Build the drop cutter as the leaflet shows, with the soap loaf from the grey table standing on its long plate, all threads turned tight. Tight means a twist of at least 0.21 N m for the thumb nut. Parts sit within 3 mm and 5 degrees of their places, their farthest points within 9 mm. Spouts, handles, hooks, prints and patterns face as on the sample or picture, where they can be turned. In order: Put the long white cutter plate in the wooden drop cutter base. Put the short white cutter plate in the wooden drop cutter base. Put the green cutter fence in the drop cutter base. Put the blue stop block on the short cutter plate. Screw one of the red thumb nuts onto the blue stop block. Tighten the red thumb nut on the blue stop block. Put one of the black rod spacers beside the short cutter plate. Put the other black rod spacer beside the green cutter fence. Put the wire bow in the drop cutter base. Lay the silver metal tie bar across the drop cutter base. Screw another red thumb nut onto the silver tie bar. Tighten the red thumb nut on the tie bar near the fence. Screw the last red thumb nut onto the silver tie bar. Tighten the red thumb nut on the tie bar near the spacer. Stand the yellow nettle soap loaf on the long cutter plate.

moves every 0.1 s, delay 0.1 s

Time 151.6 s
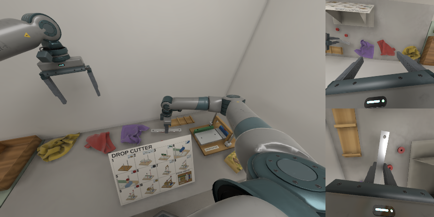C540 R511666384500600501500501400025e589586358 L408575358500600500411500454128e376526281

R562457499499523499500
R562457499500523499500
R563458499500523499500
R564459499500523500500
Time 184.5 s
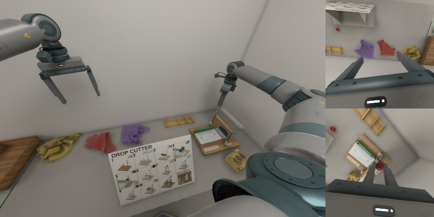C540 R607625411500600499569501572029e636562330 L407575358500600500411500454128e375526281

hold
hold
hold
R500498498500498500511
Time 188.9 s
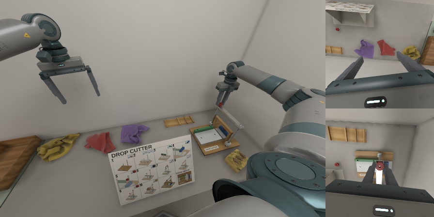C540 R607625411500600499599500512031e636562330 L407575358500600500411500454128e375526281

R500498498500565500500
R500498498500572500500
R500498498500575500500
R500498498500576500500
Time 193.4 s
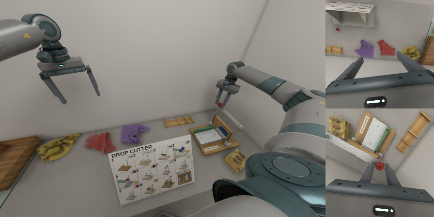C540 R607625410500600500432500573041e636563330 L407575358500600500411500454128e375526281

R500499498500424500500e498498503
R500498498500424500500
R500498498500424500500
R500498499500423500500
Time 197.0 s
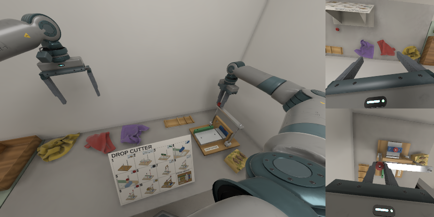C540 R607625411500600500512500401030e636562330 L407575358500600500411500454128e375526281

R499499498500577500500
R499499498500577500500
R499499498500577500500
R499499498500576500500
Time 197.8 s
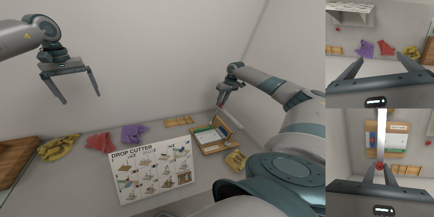C540 R607625410500600500400500504030e636563330 L407575358500600500411500454128e375526281

R499499498500576500500e497500505
R499499498500577500500
R499499499500577500500
R499499499500577500500
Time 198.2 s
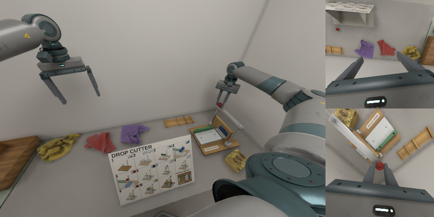C540 R607625410500600500435500576030e636562330 L407575358500600500411500454128e375526281

R499499499500576500500
R499499499500576500500
R500499499500576500500
R500499499500576500500
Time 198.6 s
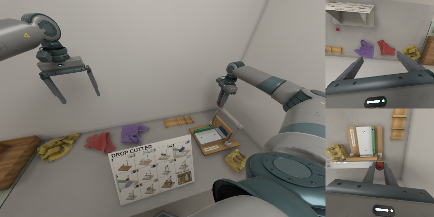C540 R607625411500600500500500600030e636562330 L407575359500600500411500454128e375526281

R500499499500573500500
R500499499500554500500
hold
hold
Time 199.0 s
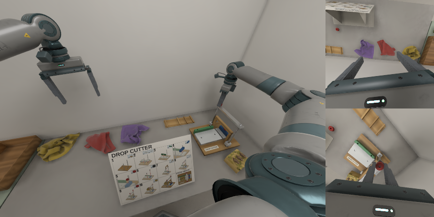C540 R607625411500600500573500569030e636563330 L407575359500600500411500454128e375526281

hold
hold
hold
R499499498500498500510
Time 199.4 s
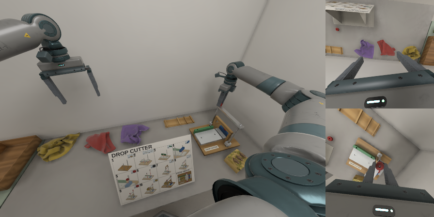C540 R607625411500600500577500564030e636563330 L407575359500600500411500454128e375526281

R499499498500492501500
R499499498500473501500e498499503
R499498498500453500500
R499498498500438500500
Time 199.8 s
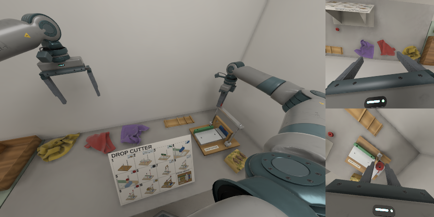C540 R607625411500600500567500574040e636563330 L407575358500600500411500454128e375526281

R499498498500431500500
R500498498500428500500
R500499498500427500500
R500499498500427500500
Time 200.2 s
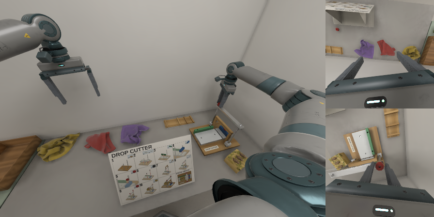C540 R607625411500600500501500600040e636563330 L407575358500600500411500454128e375526281

R500499498500427500500
R500498498500426500500
R500498498500426500500e498498503
R500498498500426500500
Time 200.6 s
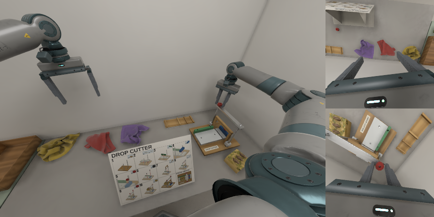C540 R607625410500600500430500571040e636563330 L407575358500600500411500454128e375526281

R500498498500427500500
R500499498500427500500
R500499498500427500500
R500499498500427500500
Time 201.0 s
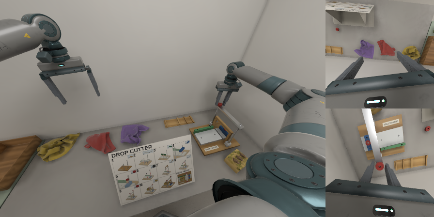C540 R607625410500600499400500491040e636562330 L407575358500600500411500454128e375526281

R500498499500426500500
R500498499500426500500
R500498499500426500500
R500499499500427500500
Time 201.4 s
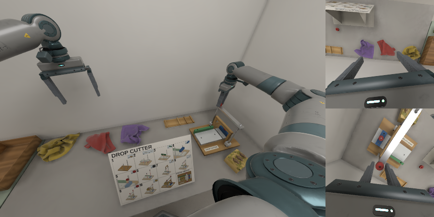C540 R607625410500600499429500430040e636562330 L407575358500600500411500454128e375526281

R500499498500430500500
R499499498500449500500
R499499498500470500500
hold
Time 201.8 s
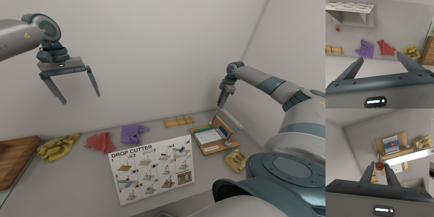C540 R607625410500600499492499400040e636563330 L407575358500600500411500454128e375526281

hold
hold
hold
R500498498501505500481
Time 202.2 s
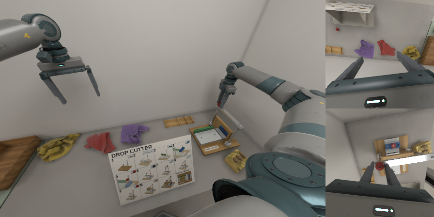C540 R607625410500600499496499400040e636563330 L407575358500600500411500454128e375526281

R500498498501512500500
R500498498500529500500
R500498498500547500500
R500498498500560500500e498499503
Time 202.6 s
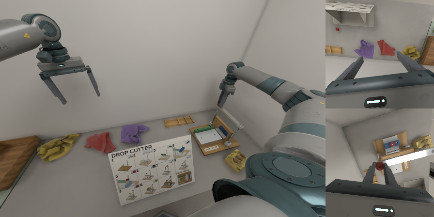C540 R607625410500600499479499402030e636563330 L407575358500600500411500454128e375526281

R499498498500567500500
R499498498500569500500
R499498498500569500500
R499498498500569499500
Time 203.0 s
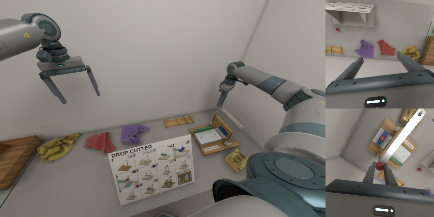C540 R607625410500600499421499439030e636562330 L407575358500600500411500454128e375526281

R499498498500570499500
R499498498500570499500
R499498498500570499500
R499498498500570499500
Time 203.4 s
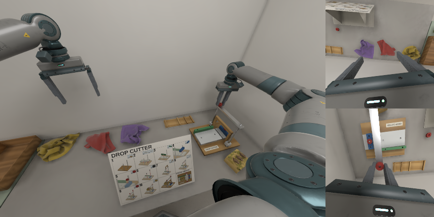C540 R607625410500600500400500509030e636562330 L407575358500600500411500454128e375526281

R499498498500568500500
R499498498500559500500
R499498498500548500500
R499498498500539500500
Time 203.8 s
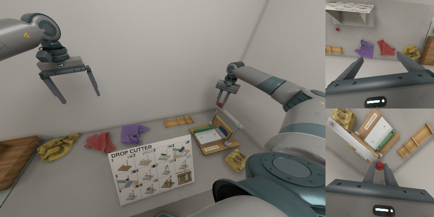C540 R607625410500600500433500574030e636563330 L407575358500600500411500454128e375526281

R499498498500534500500
R499498498500527500500
R499498498500496500500
hold
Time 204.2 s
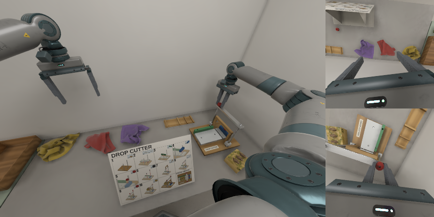C540 R607625410500600500456500590030e636563330 L407575358500600500411500454128e375526281

hold
hold
R500498499500498500490
R500498499500499500500
